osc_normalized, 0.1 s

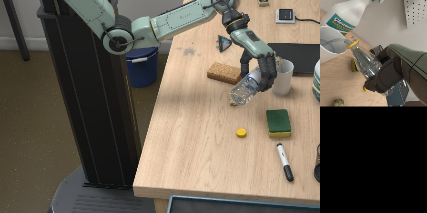R 98 607 123, 40 -5 -91, 52 83 19, 50, tips 22 22 149, 27 89 150, 5 93 150, -16 92 145. Camera 1369 639 1153, -73 -19 -66, -17 98 -10

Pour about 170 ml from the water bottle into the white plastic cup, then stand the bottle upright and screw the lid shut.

[0.000, 0.000, 0.000, 0.000, 0.000, 0.000, 0.39, 0.000, 0.000, 0.000, 0.000, 0.000, 0.000, 0.000, 0.000, 0.000, 0.000, 0.000, 0.000]
